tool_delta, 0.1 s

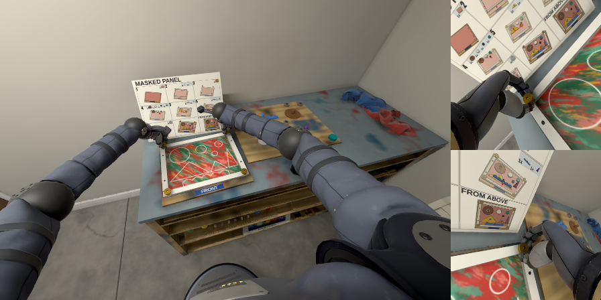R 5 581 636, -1 100 0, 36 1 93, 17, tips 13 31 123, 24 64 125, 6 62 124, -10 40 60, -21 40 54. L -301 580 542, 0 100 0, -2 0 -100, 18, tips 17 -30 124, 24 -63 126, 6 -63 125, -9 -40 59, -21 -40 53. Base. Head -17 49. Camera 1499, 0 75 66, 100 0 0

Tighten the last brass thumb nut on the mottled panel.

R500501499499499533485t505521493i498489496m500493497r500501498l500501498 L499500500501500533485t498490498i499507499m500506498r500499499l500499499 B500500500 E499500
